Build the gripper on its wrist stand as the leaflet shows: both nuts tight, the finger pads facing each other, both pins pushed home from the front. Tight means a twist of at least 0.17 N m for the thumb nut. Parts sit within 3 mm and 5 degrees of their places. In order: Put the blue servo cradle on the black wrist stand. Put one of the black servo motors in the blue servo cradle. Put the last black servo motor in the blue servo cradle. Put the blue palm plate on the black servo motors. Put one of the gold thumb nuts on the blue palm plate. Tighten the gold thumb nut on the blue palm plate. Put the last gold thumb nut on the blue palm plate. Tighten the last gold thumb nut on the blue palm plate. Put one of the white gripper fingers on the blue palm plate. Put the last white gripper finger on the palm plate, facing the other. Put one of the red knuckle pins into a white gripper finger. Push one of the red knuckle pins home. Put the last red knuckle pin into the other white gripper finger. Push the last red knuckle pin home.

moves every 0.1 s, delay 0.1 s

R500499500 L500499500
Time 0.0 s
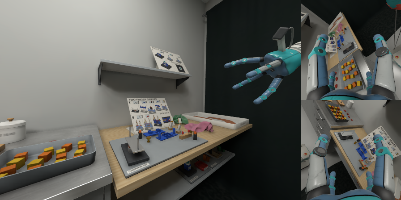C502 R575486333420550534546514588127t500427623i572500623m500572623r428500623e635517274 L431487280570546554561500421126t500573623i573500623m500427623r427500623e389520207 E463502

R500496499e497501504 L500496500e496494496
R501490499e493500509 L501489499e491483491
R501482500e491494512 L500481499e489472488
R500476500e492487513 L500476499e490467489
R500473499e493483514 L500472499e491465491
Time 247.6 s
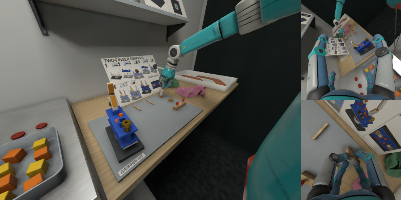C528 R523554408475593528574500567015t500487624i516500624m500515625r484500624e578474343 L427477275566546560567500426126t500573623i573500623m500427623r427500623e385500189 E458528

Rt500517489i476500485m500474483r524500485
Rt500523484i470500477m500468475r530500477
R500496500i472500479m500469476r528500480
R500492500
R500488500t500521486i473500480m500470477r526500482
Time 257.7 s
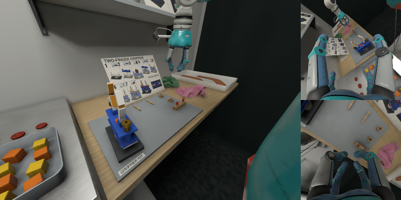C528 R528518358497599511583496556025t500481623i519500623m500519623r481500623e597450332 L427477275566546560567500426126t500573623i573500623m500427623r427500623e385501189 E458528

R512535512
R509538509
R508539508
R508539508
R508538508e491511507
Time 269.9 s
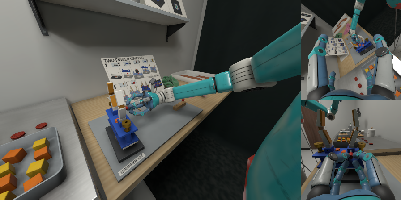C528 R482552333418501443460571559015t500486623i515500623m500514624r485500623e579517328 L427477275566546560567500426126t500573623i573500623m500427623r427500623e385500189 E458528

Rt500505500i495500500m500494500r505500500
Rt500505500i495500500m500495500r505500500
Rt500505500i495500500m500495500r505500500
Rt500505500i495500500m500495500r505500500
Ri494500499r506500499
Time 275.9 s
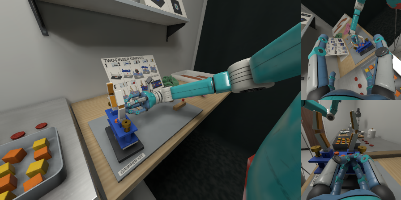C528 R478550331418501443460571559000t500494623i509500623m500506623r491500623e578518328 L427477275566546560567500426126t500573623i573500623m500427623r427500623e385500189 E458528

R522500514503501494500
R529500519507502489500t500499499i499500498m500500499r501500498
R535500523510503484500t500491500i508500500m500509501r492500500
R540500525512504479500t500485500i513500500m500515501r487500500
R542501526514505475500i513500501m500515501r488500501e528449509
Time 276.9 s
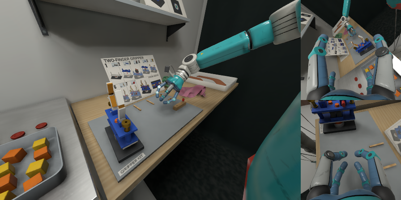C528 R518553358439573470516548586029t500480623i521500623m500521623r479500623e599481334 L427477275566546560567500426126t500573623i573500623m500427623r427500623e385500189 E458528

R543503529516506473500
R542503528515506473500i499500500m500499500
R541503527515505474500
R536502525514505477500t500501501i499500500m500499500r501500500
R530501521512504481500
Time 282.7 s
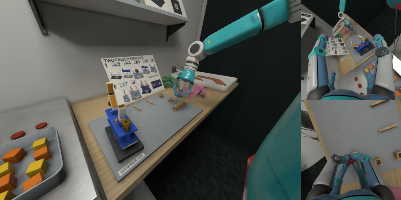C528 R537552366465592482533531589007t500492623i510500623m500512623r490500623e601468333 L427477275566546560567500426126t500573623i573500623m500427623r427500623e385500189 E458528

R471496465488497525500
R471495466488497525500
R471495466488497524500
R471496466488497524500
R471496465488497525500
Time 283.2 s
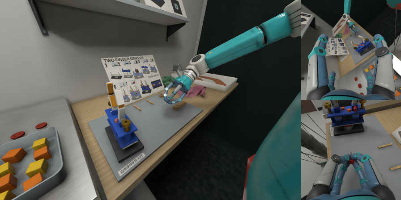C528 R520550346431561461507560580007t500492623i510500623m500512623r490500623e604477331 L427477275566546560567500426126t500573623i573500623m500427623r427500623e385500189 E458528

R471496466489497525500
R471497466489497524500
R472498468490497522500e493554485
R474499471492497518500e491555480
R477501475493498513500t500516490i476501483m500475483r522501485e489547480
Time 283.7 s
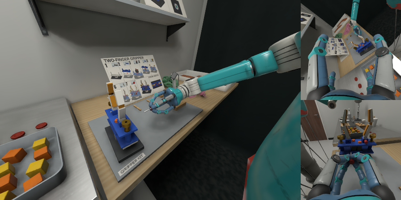C528 R503549327417517448473570566007t500492623i510500623m500512623r490500623e603500326 L427477275566546560567500426126t500573623i573500623m500427623r427500623e385500189 E458528

R481502481496499508500i476501483r522501485e489534485
R484502486498500504500i476501483r522501485e491524489
R489501491i476501483r522501485e494516492
R494501495i476501483r522501485e496510495
R498500497i476501483r522501485
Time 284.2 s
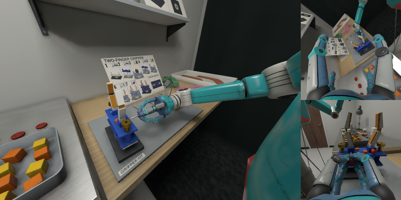C528 R494550319416505446464571561007t500492623i510500623m500512623r490500623e598518319 L427477275566546560567500426126t500573623i573500623m500427623r427500623e385500189 E458528

R500499499500500500500i476501483r522502485
Ri476502483r522502485
Ri476502483r522502485
Ri476502483r522502485
Ri476502483r522502485
Ri476502483r522502485
Ri476502483r522502485
Ri476502483r522502485
R499499499i476502483r522502485
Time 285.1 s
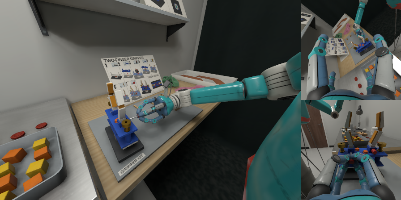C528 R493550319416505446464571561007t500492623i510500623m500512623r490500623e597519318 L427477275566546560567500426126t500573623i573500623m500427623r427500623e385500189 E458528

R498499498i476502483r522502485
R497499497i476502483r522502485
R497499497i476502483m501475482r522502485
R496499497i476502483r522502485
R496499496i476502483r522502485
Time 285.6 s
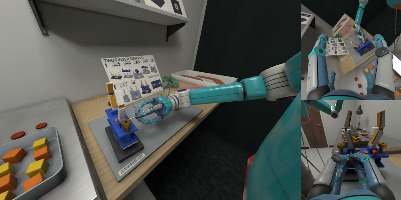C528 R492550318416505446465571561007t500492623i510500623m500512623r490500623e597519318 L427477275566546560567500426126t500573623i573500623m500427623r427500623e385500189 E458528

R496499496i476502483r522502485
R496498496t500515491i476502484r522502486
R496499496i476502484r522502486
R496499497i476502483r522502485
R497499498i476502483r522502485
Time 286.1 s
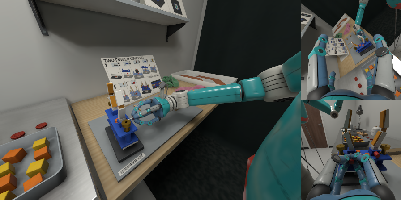C528 R489550316416505446464571561007t500492623i510500623m500512623r490500623e595520318 L427477275566546560567500426126t500573623i573500623m500427623r427500623e385500189 E458528

R498499498i476502483r522502485
Ri476502483r522502485
Ri476502483r522502485
R500499499i476502483r522502485
Ri476502483r522502485
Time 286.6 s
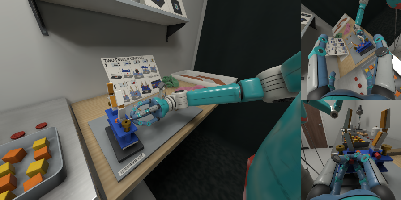C528 R488550316416505446464571561007t500492623i510500623m500512623r490500623e595521318 L427477275566546560567500426126t500573623i573500623m500427623r427500623e385500189 E458528

Ri476502483r522502485
Ri476502483r522502485
Ri476502483r522502485
Ri476502483r522502485
Ri476502483r522502485
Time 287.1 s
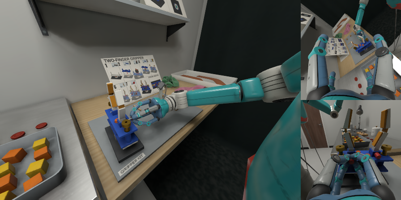C528 R488550316416505446464571561007t500492623i510500623m500512623r490500623e595521318 L427477275566546560567500426126t500573623i573500623m500427623r427500623e385500189 E458528

Ri476502483r522502485
Ri476502483r522502485
Ri476502483r522502485
Rt500508496i487501493m500486493r512501494
Rt500501500i499500500m500499500r501500500
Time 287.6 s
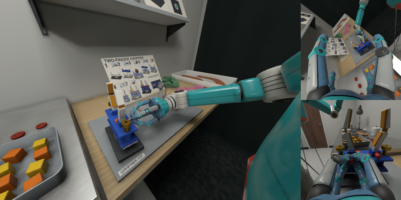C528 R488550316416505446464571561007t500492623i510500623m500512623r490500623e595521318 L427477275566546560567500426126t500573623i573500623m500427623r427500623e385500189 E458528

Rt500498500i501500500m500501500r499500500
Rt500497500i502500500m500502500r497500500
R500499500t500496499i503500499m500503499r496500499
Rt500491499i508500499m500508499r492500499
Rr493500500
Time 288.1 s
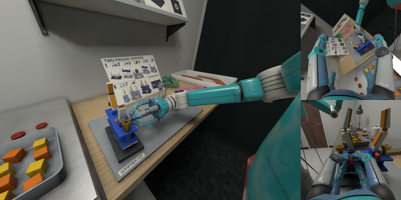C528 R488550316416505446465571561015t500488623i513500623m500515623r486500623e595521318 L427477275566546560567500426126t500573623i573500623m500427623r427500623e385500189 E458528

Ri506500500m500504500r496500500
Rt500498500i502500500m500500501
hold
hold
Rm500499500
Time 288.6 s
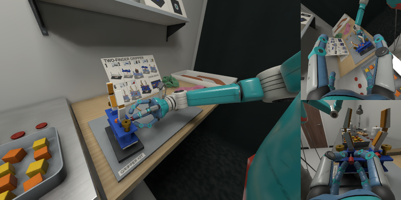C528 R488550316416505446464571561026t500481623i519500623m500520623r481500623e595521318 L427477275566546560567500426126t500573623i573500623m500427623r427500623e385500189 E458528

R502499500
R503499501
R505500503
R507500505
R507500505
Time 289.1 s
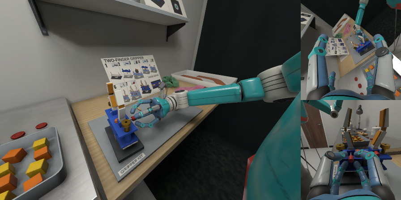C528 R490551317416505446465571561026t500480623i519500623m500519623r481500623e595521318 L427477275566546560567500426126t500573623i573500623m500427623r427500623e385500189 E458528

R505500504
R503499502
hold
R501499500
Rt500504500i496500500m500495499r503500500
Ri495500500m500494499r504500500
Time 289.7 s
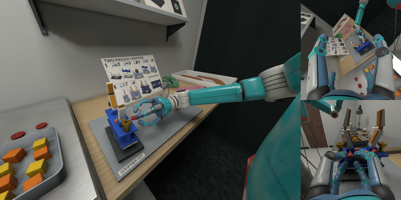C528 R491551318416505446464571561026t500480623i519500623m500519623r481500623e596520318 L427477275566546560567500426126t500573623i573500623m500427623r427500623e385500189 E458528

Rt500504500
Rt500504500i495500500m500495500r504500500
Rt500504500i495500500m500496500r504500500
Rt500504500i495500500m500496500r504500500
Rt500504500i495500500m500495500r504500500
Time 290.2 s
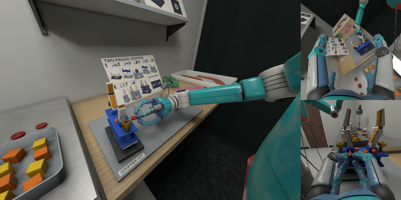C528 R491551319416505446465571561013t500486623i513500623m500513623r486500623e596520318 L427477275566546560567500426126t500573623i573500623m500427623r427500623e385500189 E458528

Rt500504500i495500500r505500500
Rt500504500i495500500m500495500
Rt500505500i494500500m500495500r505500500
Rt500505500i494500499m500495500r505500500
Rt500505500m500495500r506500500
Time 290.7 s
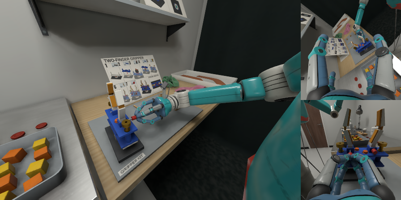C528 R491551318416505446464571561003t500492623i508500624m500508624r491500623e596520318 L427477275566546560567500426126t500573623i573500623m500427623r427500623e385500189 E458528

Rt500503498i494500497m500495497r504500498
Rt500506497i490500495m500491495r508500496
Rm500490495r509500495
Rt500506497i490500495r508500496
Rt500506497m500491496
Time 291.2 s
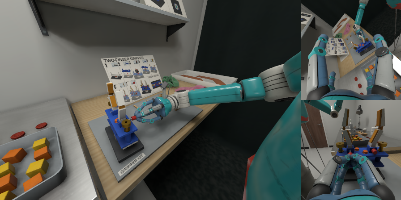C528 R491551318416505446464571561000t500493624i507500625m500507624r493500624e596520318 L427477275566546560567500426126t500573623i573500623m500427623r427500623e385500189 E458528

R500499499
R499498498
R497497497
R496497497t500509496i486500493m500487493r512500494
R496498496t500515491i478500486m500479486r520500487
R496498496t500519487i471500479m500472479r527500480
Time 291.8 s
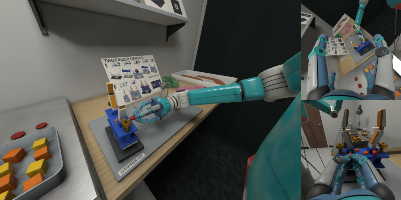C528 R490551318416505446465571561000t500494624i507500625m500506625r493500624e595520318 L427477275566546560567500426126t500573623i573500623m500427623r427500623e385500189 E458528

R496498496r526500481
R496498496t500518488m500473480
R496499496
R496499496
R500499499t500516490i472500484m500476483r523500484
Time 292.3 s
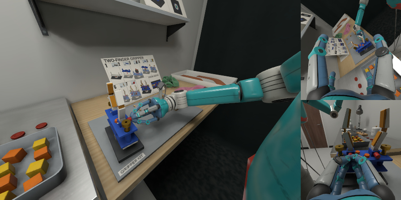C528 R488550316416505446465571561000t500495623i506500625m500505624r494500623e594521318 L427477275566546560567500426126t500573623i573500623m500427623r427500623e385500189 E458528

Rt500512493i478500489m500482488r517500489
R500499499t500507496i485500494m500488493r511500494
Rt500509495i486500490m500486492r512500493
Ri484500489m500485491r514500492
Rt500511494i483500488m500483490r515500491
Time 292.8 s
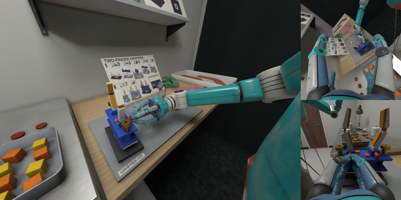C528 R488550316416505446464571561000t500494624i506500626m500506624r493500624e594521318 L427477275566546560567500426126t500573623i573500623m500427623r427500623e385500189 E458528

Rt500512493i481500488m500482489r517500490
R502498500t500511494i481500491m500484490r515500491
R504499502t500505497i492500495m500492496r507500496
R507498505t500504497m500493496r506500497
R511497507501500499500
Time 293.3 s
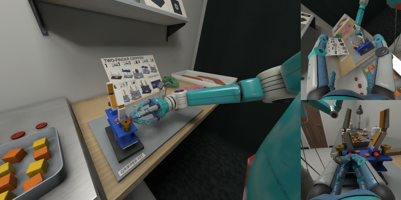C528 R489550316416505446464571561000t500494624i506500626m500506624r493500624e595521318 L427477275566546560567500426126t500573623i573500623m500427623r427500623e385500189 E458528

R514495509503500496500t500500498i496500496m500498497r502500497
R516492510504500494500t500484501i514500500m500515501r486500501
R517488510506500492500t500469500i531500499m500531500r470500500
R517485510508500489500t500468500i534500499m500535500r466500500
R517484510508500487500t500477499r474500499
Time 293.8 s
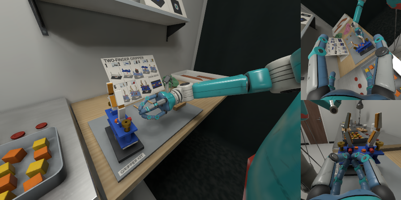C528 R496548322417515447471570566023t500481624i516500625m500516625r483500624e601513321 L427477275566546560567500426126t500573623i573500623m500427623r427500623e385500189 E458528

R517484510509500487500
R516484511509499487500m500506498
R516483511509499487500m500502499
R515485509508500489500t500501500i500500499m500500499r500500499
R514487508507500490500t500501500r501500500
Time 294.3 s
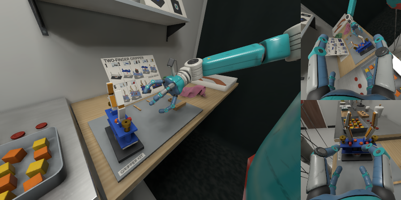C528 R505540328424544451487563577072t500458623i542500623m500542623r458500623e607491327 L427477275566546560567500426126t500573623i573500623m500427623r427500623e385500189 E458528

R511490506505500492500m500499500
R507493504504500494500
R504495502
Ri500500501
hold
